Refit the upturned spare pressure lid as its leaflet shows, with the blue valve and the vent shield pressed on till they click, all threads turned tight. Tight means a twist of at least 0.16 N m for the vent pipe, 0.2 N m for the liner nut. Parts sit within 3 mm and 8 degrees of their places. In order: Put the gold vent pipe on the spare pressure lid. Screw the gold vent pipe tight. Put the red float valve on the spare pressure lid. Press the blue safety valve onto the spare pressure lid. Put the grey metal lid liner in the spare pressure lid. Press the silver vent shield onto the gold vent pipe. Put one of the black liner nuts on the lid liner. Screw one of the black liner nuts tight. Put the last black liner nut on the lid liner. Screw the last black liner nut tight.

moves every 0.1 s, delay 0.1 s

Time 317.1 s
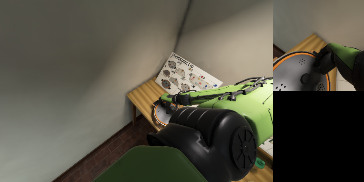C555 R554677343500600500431500572023t515528625i524566626m506565625r490540566e609573298 E463554

Ri500494500m500500499
Rt500505499i499498499m500498499
Rt501512497i499497498m500496498r500500498
Rt501514496i499496498m500494498r500500497
Rt501512497
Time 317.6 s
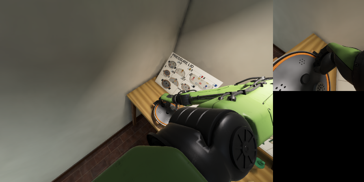C555 R554677343500600500431500572020t515529624i524563625m506564625r490540565e609573298 E463554

R499501501500511500500i499494498r500500497
R499501501499530499500m500494498r500500497
R500500500500544500500t501512497i499495499
R500500500501549500500t502514496i499495499m500494498r500501497
R500500500502550500500t502516495i499494498m500493497
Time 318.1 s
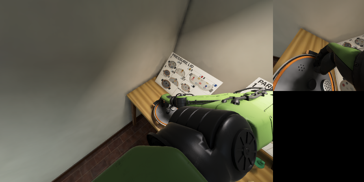C555 R554678343500600499470501595019t515529624i524562625m506563625r490541560e610580292 E463554

R500500500501550500500t502517495r500501497
R500500501500549500500i498493498m499492497
R500500501499549500500r500501498
R501500501498549500500
R501500501499549500500
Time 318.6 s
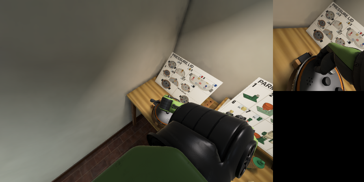C555 R554678343499600500557501582018t514530624i524563625m506564625r490542556e599608277 E463554

R502500501500549499500
R501500500501549498500
R500500500501538497500
R501500500500519498500
R501499500500505499500
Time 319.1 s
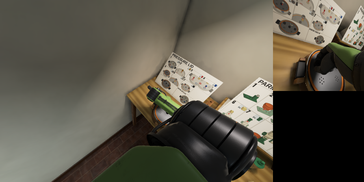C555 R554678342501600500598499518018t514530624i524563625m506564625r490543556e578623281 E463554

hold
R501500500t502510498i499495499m500494498r500501499
hold
R501500500
hold
R501501500
hold
Rt502512497
Rt502514496i499494498m500493498
Rt501511497i499495498m500495498
R501500500t500504499i500498499m500498499
R501500500500497500500t500499500i500501500m500501500
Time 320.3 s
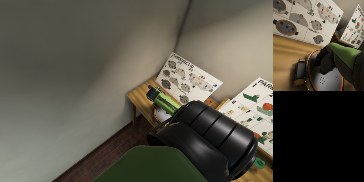C555 R554678343501600500598499517019t515529624i524562625m506563625r490544555e577624282 E463554

R502500500499481501500t500498500i500503500m500502500
R502500500499462502500t500497500i500504500m500504500
R501500500499452502500t500497500i500505500m500505500
R500500500500450501500t500497499i500505500m500505500r500498504
R499500500501451500500t500498500r500499505
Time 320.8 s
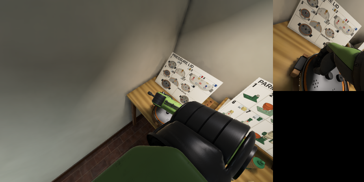C555 R555678343500600499575501566029t515524625i524568625m506568625r490543555e588617278 E463554

R498500500502450500500t500499500r500499505
R498500500501450500500r500499506
R498499499500450500500t500501500
R498500499499450501500r500499504
R498500500498450501500
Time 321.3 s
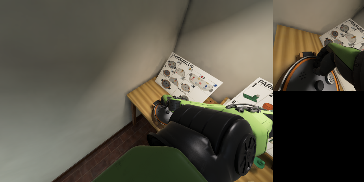C555 R554678343501600501496499600033t515523624i524570625m506571625r490541564e607593282 E463554

R498500500499450501500
R499499500501454501500
R500499499501471501500
R500499499500489501500
hold
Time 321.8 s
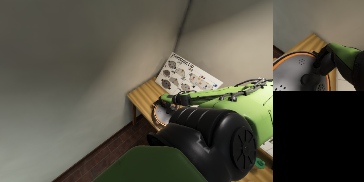C555 R554678342500600501431500573032t515523624i524570625m506571625r490541566e610574296 E463554

R500500500500500500500
hold
Rt500504500i500496500m501496500
Rt500505500m501495500
Rt500505500i500495500m500495500
Rt500505500i500495500m500495500
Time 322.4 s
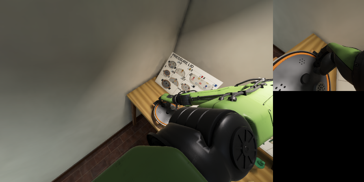C555 R554678343500600501431499572026t515526624i524567625m507567625r490541566e609574297 E463554

Rt500505500i500495500m500495500
Rt500501500i500499500m500499500
Rt501506498i499497499m500498499
Rt501513496i499495498m500495497r500500497
R500500500500503500500t502517495i499492498m499493497
R499501501499520499500r500500497
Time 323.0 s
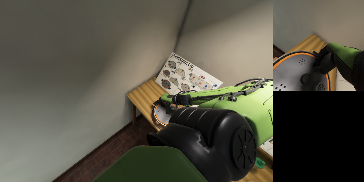C555 R554678343500600501431499572020t515529624i524564625m507564625r490541565e609574297 E463554

R499500501499538499500i499492498m500493498r500500497
R500499500500548500500m500495498
R500500500501550500500t502516495r500500497
R500500500501550500500
R500500500500549500500r500501497
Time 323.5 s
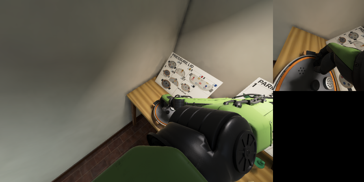C555 R554678343500600500488500599018t514530624i524563625m506562625r490541560e609587285 E463554

R500500501499549500500
R501499502498549500500
R501499502498549500500t503515495i498492497r500501499
R501500501499549500500
R501499501500549499500
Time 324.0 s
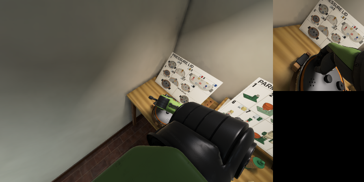C555 R554678343499600499571501571018t513530624i524563625m506562625r490542557e592614277 E463554

R501499500501546497500t505516496r500501499
R500499500501529497500
hold
hold
R502499501t503511497i498493498m500495498
